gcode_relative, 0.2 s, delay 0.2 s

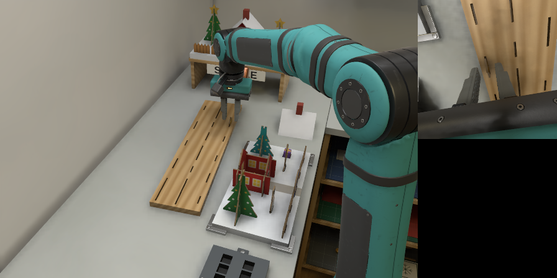R 669 -212 865, 0 0 -100, 82 57 0, 25. Camera -29 444 1497, 62 -51 -60, -64 -77 -1

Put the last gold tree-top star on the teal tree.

G91 G1 X0.0 Y0.1 Z-0.3 A-0.2 B-0.1 C0.0 S25.5
